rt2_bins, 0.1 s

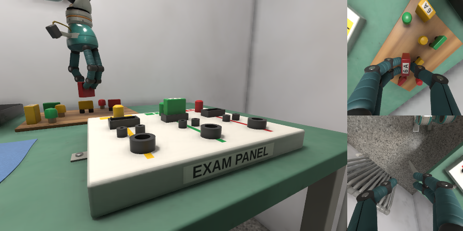R 429 -305 161, -1 2 -100, 1 100 2, 34, tips 0 -26 145, 12 25 146, -12 25 147. L 568 374 99, 0 0 -100, 18 98 0, 13, tips 0 16 145, 12 -14 146, -12 -13 147. Base. Head 14 12. Camera 179 23 102, 95 24 -20, 25 -97 0

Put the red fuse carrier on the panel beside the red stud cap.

0 128 128 128 128 128 128 186 128 128 128 128 128 128 128 128 128 127 117 134 128 128 122 254 128 128 128 128 128 128 128 128 128 128 128 128 128 128
